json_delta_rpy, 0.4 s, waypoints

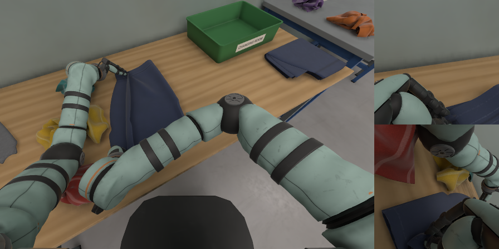R 309 187 27, 18 -19 -97, 73 68 0, 0, tips 14 35 103, 19 45 106, 5 42 105. L 721 298 29, 36 -61 -71, -86 -51 0, 0, tips 12 -25 105, 18 -38 104, 3 -38 105. Base. Head 0 48. Camera 176 2 480, 50 0 -87, 0 -100 0

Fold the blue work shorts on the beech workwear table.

{"right": {"position": {"x": -0.2, "y": 0.2, "z": -0.4}, "grip": 0.39, "thumb": {"thumb_x": -2.0, "thumb_y": -19.0, "thumb_z": 1.3}, "index": {"index_x": -1.5, "index_y": 17.8, "index_z": -0.2}, "middle": {"middle_x": -1.9, "middle_y": 20.5, "middle_z": 0.1}}, "left": {"position": {"x": 0.1, "y": 0.3, "z": -0.2}, "rotation": {"roll": 0.0, "pitch": -0.2, "yaw": 0.0}, "grip": 0.38, "thumb": {"thumb_x": 0.2, "thumb_y": 8.6, "thumb_z": -0.5}, "index": {"index_x": -0.1, "index_y": -25.6, "index_z": 0.9}, "middle": {"middle_x": -0.1, "middle_y": -23.8, "middle_z": -1.1}}, "base": {"forward": 0.0, "left": 0.1, "turn_left": 0.0}, "head": {"pan": -0.1, "tilt": 0.0}}
